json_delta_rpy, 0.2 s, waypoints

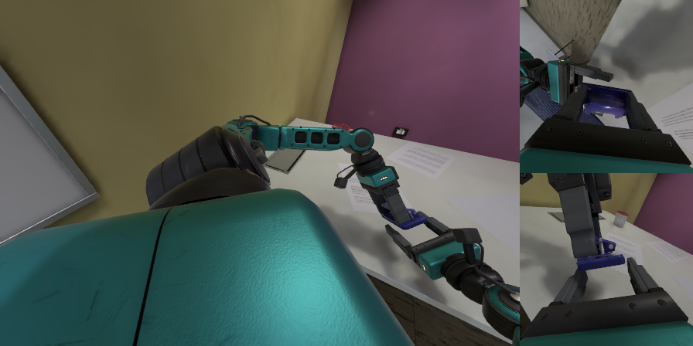R 498 270 99, 19 95 -26, 89 -6 45, 72. L 471 301 119, 32 -61 -72, 32 79 -53, 69. Camera 61 84 489, 19 77 -61, 97 -24 0

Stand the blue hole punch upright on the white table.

{"right": {"position": {"x": 0.8, "y": -15.0, "z": -4.3}, "rotation": {"roll": 0.3, "pitch": 0.0, "yaw": 0.2}}, "left": {"position": {"x": -9.3, "y": 26.3, "z": 5.4}, "rotation": {"roll": 0.4, "pitch": -0.2, "yaw": 0.2}, "grip": 0.63}}
